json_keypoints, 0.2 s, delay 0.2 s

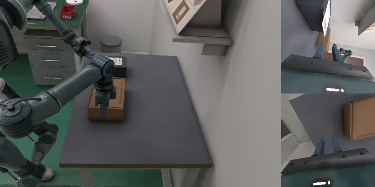R 519 -176 971, 0 1 -100, 4 100 1, 25. L 411 317 919, 71 -68 -15, 3 -19 98, 28. Base. Camera 585 -843 1605, 8 78 -63, 100 -3 8
{"right": {"points": [518.7, -176.9, 1090.6, 517.9, -198.1, 970.3, 519.6, -153.0, 970.8]}, "left": {"points": [325.5, 398.6, 938.1, 411.9, 312.1, 943.0, 410.3, 321.1, 895.9]}, "base": [0.0, 0.0, 0.000]}

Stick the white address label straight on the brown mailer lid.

{"right": {"points": [518.7, -177.2, 1090.5, 517.9, -198.2, 970.2, 519.6, -153.1, 970.8]}, "left": {"points": [325.7, 396.1, 915.0, 421.9, 321.0, 924.4, 414.3, 320.7, 877.0]}}
